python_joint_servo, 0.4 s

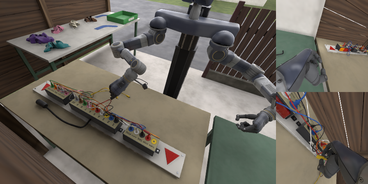R joints 34 76 -83 89 30 -95 44, 577 -232 908, -4 -48 -88, 100 -9 0, 2, tips 18 34 106, 19 57 108, 7 45 63, -10 43 56, -22 42 51. L joints 105 69 -87 79 130 -71 -14, 395 428 921, 8 -82 -57, -100 -9 0, 11, tips 17 -29 107, 17 -66 108, 7 -43 74, -10 -40 66, -21 -39 59. Torso joints 513. Base. Camera 996 136 1482, -64 -32 -70, -50 87 6
right.servo_j([0.591, 1.334, -1.456, 1.560, 0.532, -1.667, 0.772])
right.gripper.move(0.002)
right.move_thumb(0.018, 0.034, 0.106)
right.move_index(0.019, 0.057, 0.108)
right.move_middle(0.007, 0.045, 0.063)
right.move_ring(-0.010, 0.043, 0.056)
right.move_little(-0.022, 0.042, 0.051)
left.servo_j([1.836, 1.207, -1.511, 1.373, 2.277, -1.241, -0.242])
left.gripper.move(0.011)
left.move_thumb(0.017, -0.029, 0.107)
left.move_index(0.017, -0.066, 0.108)
left.move_middle(0.007, -0.043, 0.074)
left.move_ring(-0.010, -0.040, 0.066)
left.move_little(-0.021, -0.039, 0.059)
torso.move(0.513)
base.move(0.000, 0.000, 0.000)

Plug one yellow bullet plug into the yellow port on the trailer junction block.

right.servo_j([0.295, 1.421, -1.645, 1.230, 0.392, -1.704, 0.613])
right.gripper.move(0.000)
right.move_thumb(0.019, 0.042, 0.102)
right.move_index(0.021, 0.048, 0.103)
right.move_middle(0.007, 0.044, 0.063)
right.move_ring(-0.011, 0.042, 0.056)
right.move_little(-0.021, 0.041, 0.052)
left.move_thumb(0.017, -0.028, 0.106)
left.move_little(-0.022, -0.040, 0.059)
